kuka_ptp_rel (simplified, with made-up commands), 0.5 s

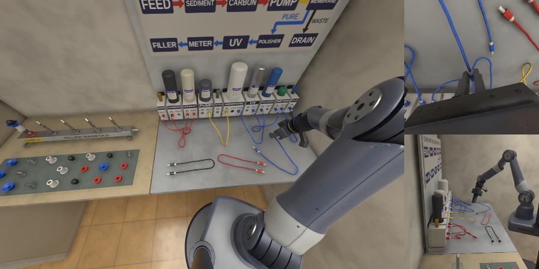R joints 9 34 93 26 47 -82, 530 -2 103, 20 30 -93, -83 56 0, 13. Torso joints 503. Base. Head 23 54. Camera 8 182 678, 54 23 -81, 39 -92 0

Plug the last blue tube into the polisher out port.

PTP_REL {A1 -5.82, A2 13.63, A3 -26.66, A4 -9.71, A5 3.88, A6 34.47}
GRIP(0.1)
